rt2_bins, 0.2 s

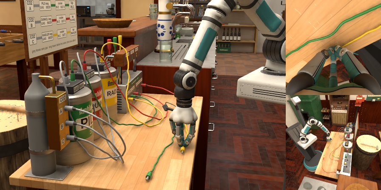R 293 415 18, 0 0 -100, -92 -39 0, 5, tips 0 -6 149, 11 -2 150, 6 10 147, -8 11 149, -13 -4 149. Base. Camera -279 1492 547, 56 -79 -27, -82 -58 0

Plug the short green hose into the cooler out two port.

0 128 128 128 128 128 128 255 128 130 125 119 131 126 124 122 125 134 121 125 136 131 126 128 128 128
